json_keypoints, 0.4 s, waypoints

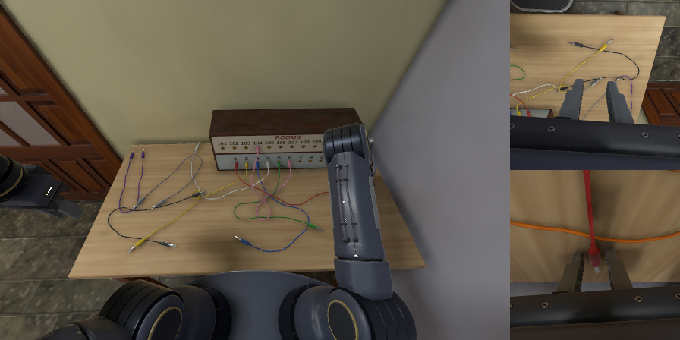R 552 -478 18, 11 -49 -86, 98 22 0, 28. L 240 392 382, 11 0 -99, 5 100 1, 28. Base. Head 0 52. Camera 47 1 773, 61 0 -79, 0 -100 0
{"right": {"points": [538.8, -419.1, 121.5, 528.4, -483.2, 17.7, 575.7, -472.6, 17.7]}, "left": {"points": [226.8, 391.5, 501.7, 240.6, 415.8, 382.6, 238.4, 367.4, 382.3]}, "base": [0.0, 0.0, 0.000], "head": [0.001, 0.909]}

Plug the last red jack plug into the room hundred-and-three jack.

{"right": {"points": [538.2, -419.5, 121.6, 541.8, -480.4, 17.7, 561.7, -475.9, 17.8]}, "left": {"points": [227.1, 391.2, 501.8, 241.0, 415.5, 382.6, 238.8, 367.1, 382.4]}, "base": [-0.3, 0.0, 0.000], "head": [0.002, 0.903]}
